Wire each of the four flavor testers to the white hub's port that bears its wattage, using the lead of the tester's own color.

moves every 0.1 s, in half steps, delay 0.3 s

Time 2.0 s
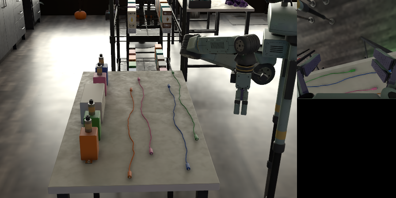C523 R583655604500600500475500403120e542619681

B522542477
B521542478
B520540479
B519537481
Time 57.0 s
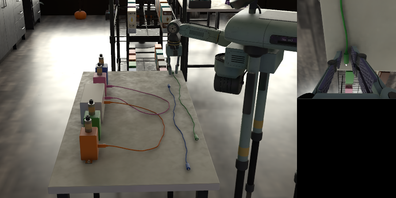C523 R534685791500600502400500493023e615637754

R500500500
hold
hold
hold
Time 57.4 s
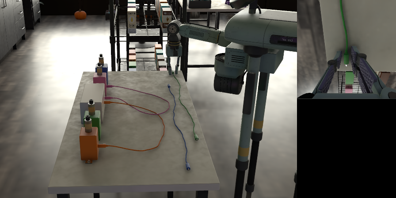C523 R534685791500600502400500493017e616637754

hold
hold
hold
hold
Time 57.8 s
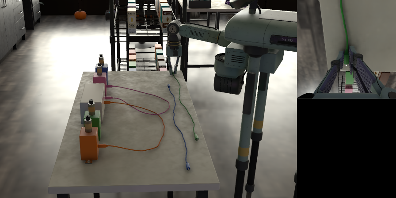C523 R534685791500600502400500493012e615637754

hold
R500476500500498500500
R500450498500492500500
R495424488500482500500e489460495
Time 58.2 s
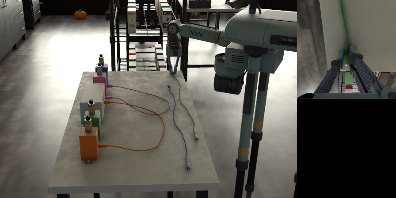C523 R534685791500600502400500493011e615637754

R487416473500476500500e487454493
R474434444500472500500e485466495
R464466417500470498500e486484499
R456488404498470498500e484490502
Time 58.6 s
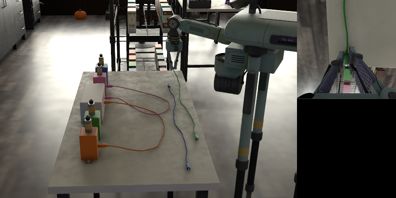C523 R532671789499600502402500482011e614630753

R456496400498472500500e480494504
R456500398498470500500e477500506
R456500398498470500500e469496507
R456502400498472500500e462492506
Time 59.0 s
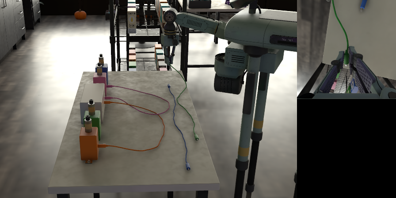C523 R525666772500600502407500463011e610627753

R456502398498472500500e454494506
R456500400498470500500e448496507
R456498402498470500500e442492506
R456500400498472500500e438490502
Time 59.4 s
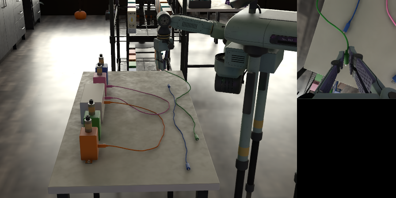C523 R515666750499600502417501444011e602625755

R456500398498472502500e430490499
R456500400500470502500e423490496
R454500398500470500500e419486492
R456500398498470500500e414488486
